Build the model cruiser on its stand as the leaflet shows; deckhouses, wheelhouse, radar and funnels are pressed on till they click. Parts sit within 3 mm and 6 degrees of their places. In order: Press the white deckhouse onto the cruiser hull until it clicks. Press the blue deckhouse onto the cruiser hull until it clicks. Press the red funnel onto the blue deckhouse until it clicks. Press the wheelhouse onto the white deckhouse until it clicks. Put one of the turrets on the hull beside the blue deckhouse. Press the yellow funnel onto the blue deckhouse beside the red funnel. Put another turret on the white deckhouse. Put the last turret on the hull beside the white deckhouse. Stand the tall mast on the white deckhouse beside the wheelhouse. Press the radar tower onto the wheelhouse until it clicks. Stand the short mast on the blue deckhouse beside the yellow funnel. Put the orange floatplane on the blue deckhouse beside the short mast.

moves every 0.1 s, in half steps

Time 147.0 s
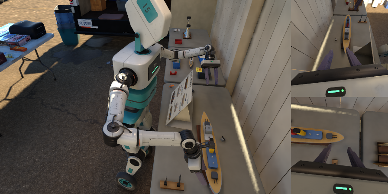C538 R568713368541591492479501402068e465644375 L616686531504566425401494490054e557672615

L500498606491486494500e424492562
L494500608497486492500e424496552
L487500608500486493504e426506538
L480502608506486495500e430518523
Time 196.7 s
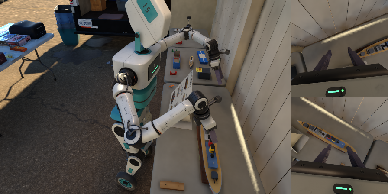C538 R577678401541591510522500403070e487656381 L628677524539591485463500407070e575621604

hold
hold
B500500502
B498500511
B495500525
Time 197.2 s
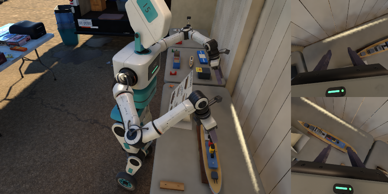C538 R578678402541591510524500403070e488656381 L628677526539591485464501407070e574621606

R501500502 L501500504 B493500540
R502498503 B491500552
R502500503 L499500503 B489499561
B488499568
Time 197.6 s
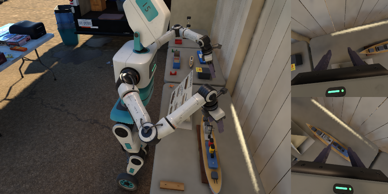C538 R591678421539591516538500408070e505656386 L621678550541591491478500402070e555621621

L498498501 B488499571
B488499570
B488499566
B490500559
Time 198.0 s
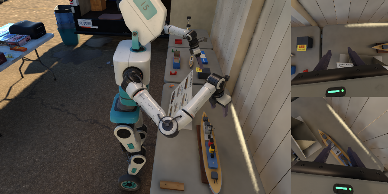C538 R602678449534591524557500418070e526656396 L604677582542591500500500400070e525621637

B492500549
B494500536
L502502498 B496500522
R499500496 B498500510
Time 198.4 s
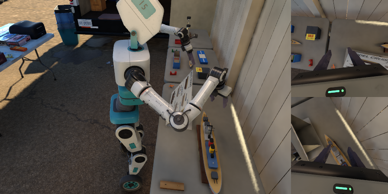C538 R606678464532591528566500425070e537656404 L593677597542591505511500401070e507621643

R499500496 L502500498 B500500509
L502500498 B500500520
R500500502 L500500502 B499500535
B499500548
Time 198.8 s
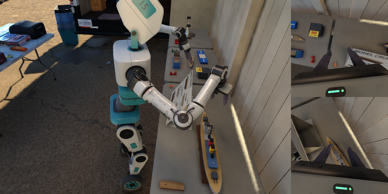C538 R609678473530591530571500429070e543656408 L587677604541591508518501402070e499621645

R500498504 B499500558
L500500500 B499500566
B498500571
L498500502 B498499573
